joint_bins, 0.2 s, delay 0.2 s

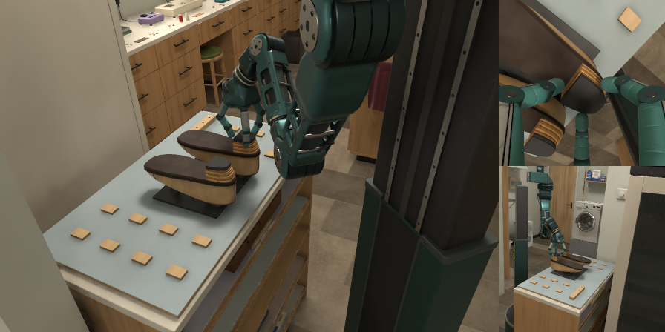R joints 96 23 108 34 -104 141, 98 -431 153, 1 0 -100, -77 64 -1, 55, tips 0 -34 151, 31 18 152, -32 18 151. Torso joints 782. Base. Camera 351 427 664, -24 -79 -57, -94 33 -5

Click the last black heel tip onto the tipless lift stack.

129 136 143 133 109 141 147 128 128 128 128 128 128 128 128 128 128 128 128 128
